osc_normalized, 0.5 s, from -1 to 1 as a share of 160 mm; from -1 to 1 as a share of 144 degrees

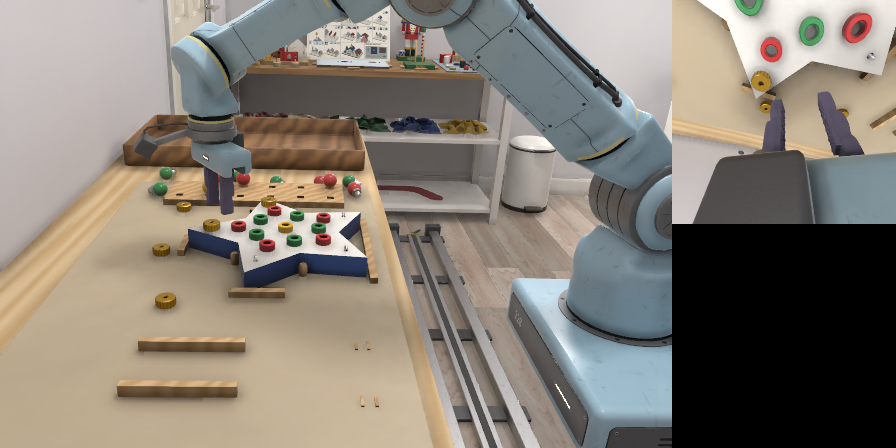R 640 -107 869, 0 0 -100, -57 82 0, 34. Base. Camera 497 737 1181, -4 -92 -38, -100 3 3

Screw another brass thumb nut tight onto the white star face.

[0.267, 0.681, -0.056, -0.002, -0.001, 0.403, 0.06, 0.000, 0.000, 0.000]
